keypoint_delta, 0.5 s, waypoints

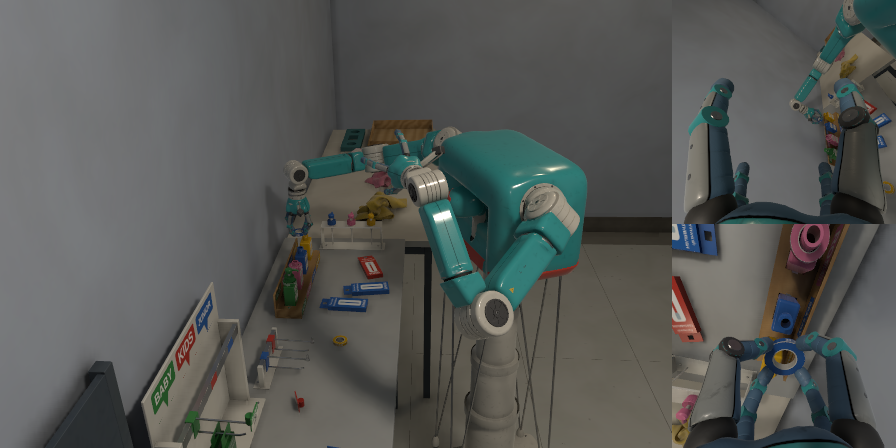R -176 957 1977, -2 100 0, -81 -2 59, 38, tips 0 -25 123, 26 0 123, 0 27 123, -25 0 122. L 110 537 1459, -27 7 96, 94 22 25, 126, tips 0 73 123, 73 0 123, 0 -73 123, -73 0 123. Base. Camera 1956, -2 43 90, 100 5 0

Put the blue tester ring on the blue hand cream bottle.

R501537478489501510513501491t500503500i497499499m501495498r504499499 L500500500 B500500500
